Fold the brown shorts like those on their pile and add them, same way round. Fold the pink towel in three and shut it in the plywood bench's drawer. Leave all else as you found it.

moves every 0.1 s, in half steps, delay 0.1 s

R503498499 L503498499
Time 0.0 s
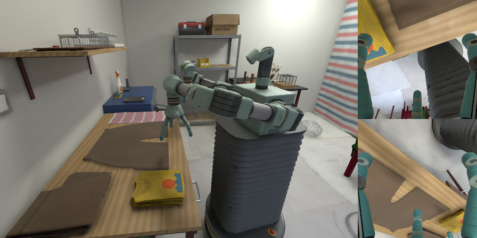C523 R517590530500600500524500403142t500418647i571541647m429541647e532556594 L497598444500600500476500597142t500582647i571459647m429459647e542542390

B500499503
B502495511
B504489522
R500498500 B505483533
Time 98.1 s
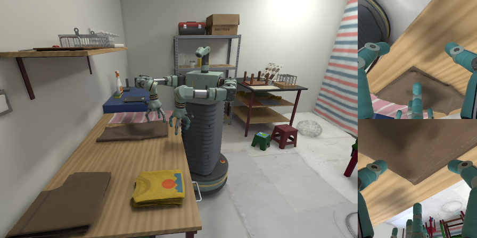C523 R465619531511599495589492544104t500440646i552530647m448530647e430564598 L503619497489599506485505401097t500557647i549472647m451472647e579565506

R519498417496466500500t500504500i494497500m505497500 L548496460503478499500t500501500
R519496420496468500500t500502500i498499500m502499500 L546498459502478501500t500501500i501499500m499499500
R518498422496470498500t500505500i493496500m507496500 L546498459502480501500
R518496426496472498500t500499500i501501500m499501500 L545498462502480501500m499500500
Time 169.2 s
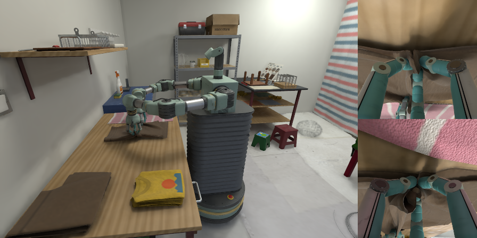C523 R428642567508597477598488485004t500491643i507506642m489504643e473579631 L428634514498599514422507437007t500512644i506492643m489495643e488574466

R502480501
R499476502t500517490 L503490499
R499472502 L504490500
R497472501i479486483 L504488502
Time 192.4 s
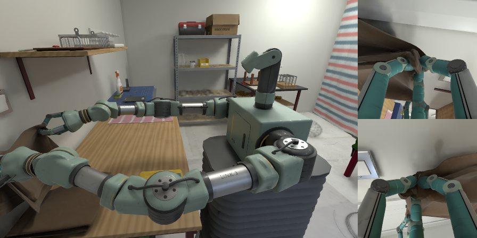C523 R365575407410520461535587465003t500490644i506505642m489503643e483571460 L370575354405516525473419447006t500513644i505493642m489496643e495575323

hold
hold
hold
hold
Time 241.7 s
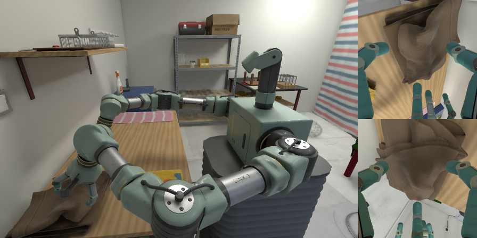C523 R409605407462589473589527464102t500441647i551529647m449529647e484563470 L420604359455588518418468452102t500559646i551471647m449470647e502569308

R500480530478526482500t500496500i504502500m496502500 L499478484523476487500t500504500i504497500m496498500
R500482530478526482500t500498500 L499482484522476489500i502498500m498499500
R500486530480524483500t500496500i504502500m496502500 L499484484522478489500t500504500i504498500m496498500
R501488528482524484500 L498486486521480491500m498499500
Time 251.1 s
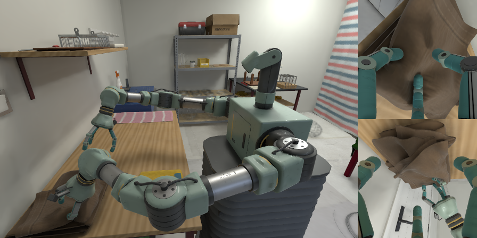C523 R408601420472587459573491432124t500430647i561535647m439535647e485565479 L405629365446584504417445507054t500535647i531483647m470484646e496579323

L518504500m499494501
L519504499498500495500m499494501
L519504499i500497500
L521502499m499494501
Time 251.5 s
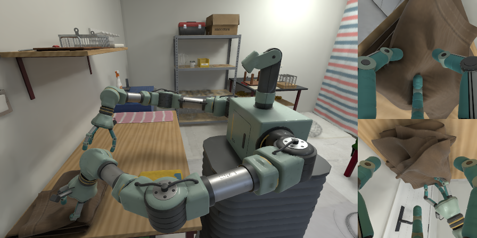C523 R408601420472587459573491432124t500430647i561535647m439535647e485565479 L407630365447585504415447507054t500535647i531483646m470483646e496578322

L521502499500500496500m499493501
L522502498
L520502497500500496500m498493501
L521502499
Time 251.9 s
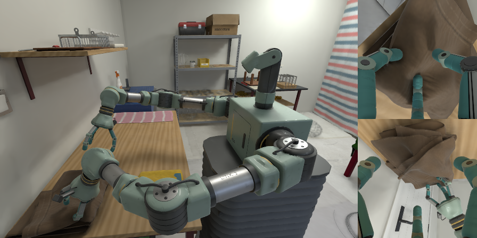C523 R408601420472587459573491432124t500430647i561535647m439535647e485565479 L409630365449586504414449506054t500535647i531482646m470483646e497578320

L519502499497502496500
Lm499493502
L510502498499500497500
Lm499493501
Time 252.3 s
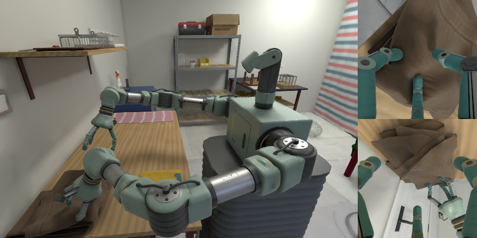C523 R408601420472587459573491432124t500430647i561535647m439535647e485565479 L411630365450586504414450507055t500535647i531482646m469483647e497578319

Li500497501
hold
Lm499492501
Lm499492500
hold
Li501498500m500492500
L504496500t500502499i502497500m498491500
L504484500t500502500m498491501
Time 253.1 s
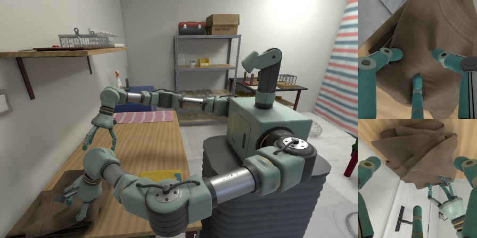C523 R408601420472587459573491432124t500430647i561535647m439535647e485565479 L411630364450587504414450507056t500536647i531482647m469482646e497578319

L504472500t500503500i504496500m496490501
L503462499i504496500m496492501
L503454499t500504500i506496500m494493500
L503452499t500503500i503499500m494496500
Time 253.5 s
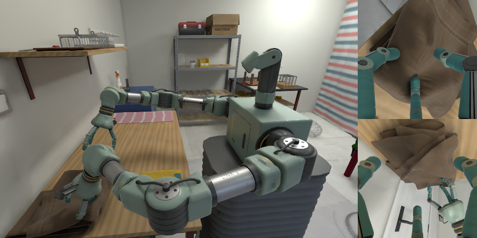C523 R408601420472587459573491432124t500430647i561535647m439535647e485565479 L411626364451587504413450507067t500539647i535478647m465474647e497575319

L503452499t500504500i503500500m495500500
L502454501502500501500i501501500m499505500
R504498500 L503458499505496498500t500505500i503499500m498504500
L503460499511488497500
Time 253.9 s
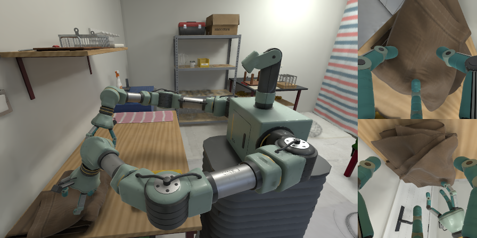C523 R408601420472587459573491432124t500430647i561535647m439535647e485565479 L412619364451587504413450506073t500544647i538478647m461476647e497571319

L504460497517480493500t500505500i504498500m497500500
L506462497523474491500
L507462495523472490500t500505500i505497500m496498500
L508462493526470489500
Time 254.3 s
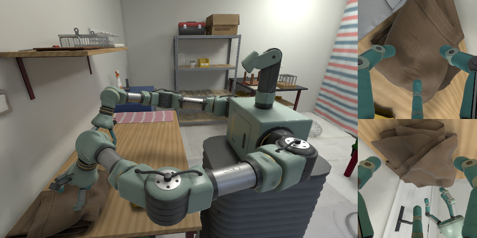C523 R409601420472587459573491432124t500430647i561535647m439535647e485565479 L412614364453588507412454491081t500549647i542476647m458476647e497569319

L510462489526470489500t500505500i505497500m495497500
L511462488528470490500t500504500i504498500
L515464485528470490500t500506500i505497500m495497500
L516466483528470490500
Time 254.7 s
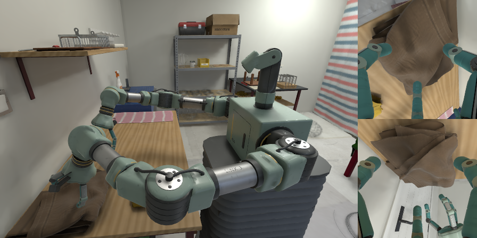C523 R409601420472587459573491432124t500430647i561535647m439535647e485565479 L413608363457589513412462470093t500555647i547473647m453473647e498567317

L517470484526470489500t500506500i505497500m495497500
L520472483526470489500t500504500
L520474483526470489500t500505500i505497500m495497500
L521476482525472491500
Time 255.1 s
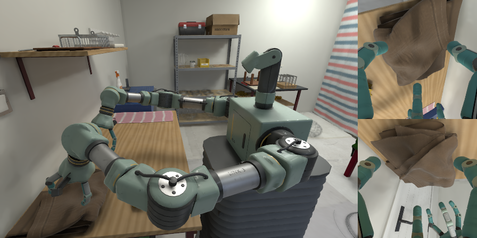C523 R409601420472587459573491432124t500430647i561535647m439535647e485565479 L416604360460589519417473452105t500561647i552470647m448470647e499566313

L521480482523472490500t500504500i504498500m496498500
L520482479523474491500
L521486482523476491500t500504500i503498500m496498500
L519488481520478492500
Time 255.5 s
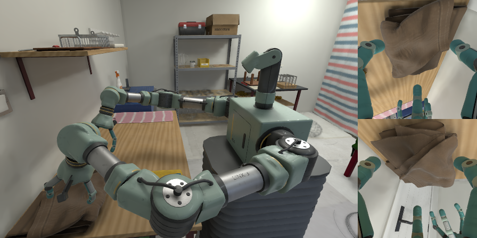C523 R409601420472587459573491432124t500430647i561535647m439535647e485565479 L418602357461589524424484437114t500565647i556468647m444468647e501567309

L520490483520480492500t500503500i503498500m497498500
L518490482517480493500t500502500
L518492482517480493500t500503499i503498499m497498499e508522484
L520494483515482492500e507520486
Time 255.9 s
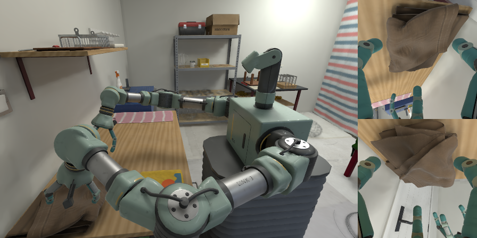C523 R409601420472587459573491432124t500430647i561535647m439535647e485565479 L421600355461588529431493428121t500569647i559466647m441466647e503569305

L517496484514484494500t500502500i502499500
hold
hold
hold
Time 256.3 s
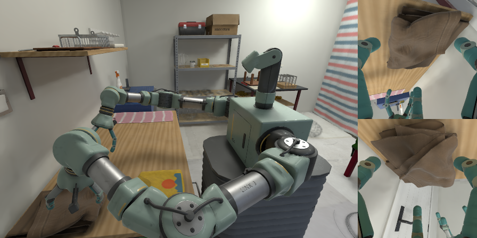C523 R409601420472587459573491432124t500430647i561535647m439535647e485565479 L423600353462587532436500423125t500571647i561464647m439465647e505571303

hold
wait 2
L495496502496504503500t500497500i499501500m502501500
L485498503492506507500t500492501i493504502m508505502
L476498508488510510500t500497501i498501501m503502501
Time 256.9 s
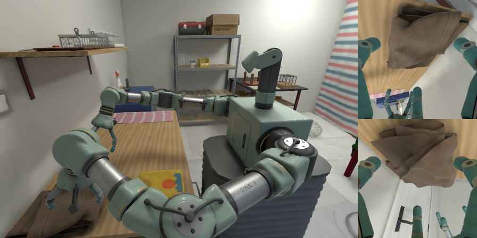C523 R409601420472587459573491432124t500430647i561535647m439535647e485565479 L422600353461587531435498424120t500567647i559466647m441466647e504571303

L471498508485512510500t500491501i489506502m511506502
L469498507485512512500t500501499i501500499m500500499
L469500507482512513500t500500499i500500499m500500499
L469502507482514513500t500501499i501499498
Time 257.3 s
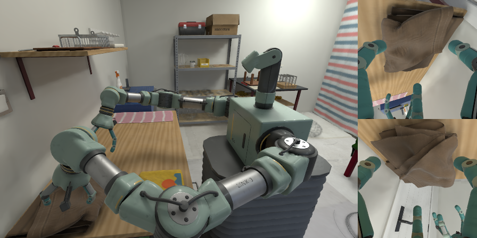C523 R409601420472587459573491432124t500430647i561535647m439535647e485565479 L417601353458587527431488429111t500564647i556468648m446469647e502570307

L469502508482514513500t500496500i499501499m502501499
L468502506481516515500i498501499
L465504507480516517500t500495500i495503500m505503500
L466506505480518517500t500486500i483510500m516509500
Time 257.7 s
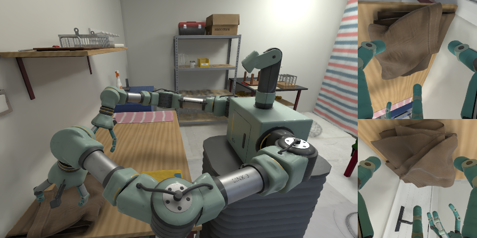C523 R409601420472587459573491432124t500430647i561535647m439535647e485565479 L411601354454586522426476437105t500560647i553469647m448470647e500569311

L465506507477518517500t500498500i496503500m504502500
L465508507477518517500t500501500i499500500
L465510507476518519500t500503500i501499500m499499500
L465512507476520519500t500498500
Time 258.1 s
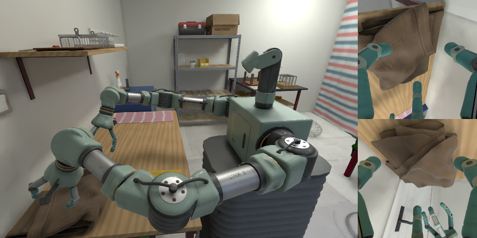C523 R409601420472587459573491432124t500430647i561535647m439535647e485565479 L405603355448584517423462448093t500556647i547473647m454473647e498569315

L466516505474520520500t500496500i496502500m504503500
L469516504474522520500t500495500i496502500m503502500
L469518507474522520500t500496500i496502500m504503500
L470518505474522520500t500496500i496503500m504502500
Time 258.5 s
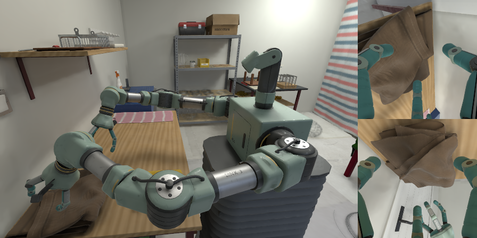C523 R409601420472587459573491432124t500430647i561535647m439535647e485565479 L399606356441580512423448463084t500551647i543475647m458476647e497571318

L473520504474520520500t500495500i496503500m504502500
L476522503475520521500t500495500i496503500m504502500
L478524502475520521500t500495500i496502500m504503500
L480522503476520519500t500495500i495502500m504503500
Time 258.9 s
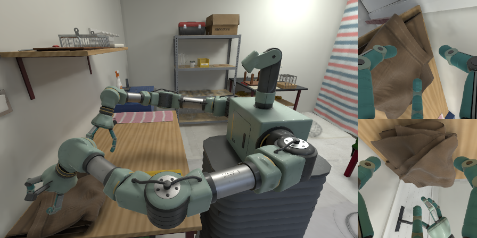C523 R409601420472587459573491432124t500430647i561535647m439535647e485565479 L394609356434574508426436479072t500545647i538478647m462478647e497574320

L483522502476520519500t500495500i495502500m505503500
L486524502477518517500t500495500i496503500
L487524500478518516500t500496499i495503499m505503499
L489522499481516515500t500487497i484509495m516509495
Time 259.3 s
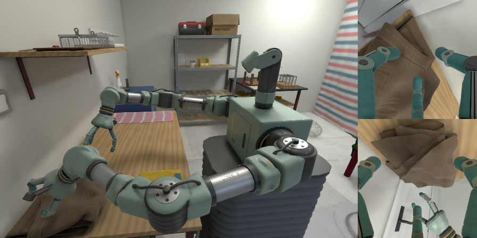C523 R409601420472587459573491432124t500430647i561535647m439535647e485565479 L391613356428569507431428495060t500539647i533481647m467481647e497577320

L491522500484514514500t500497499i496502499m504502499
L493524501488510510500t500489497i487507496m513507496
L494528499t500503501i506497502m494496502
L494534499496502503500t500504502
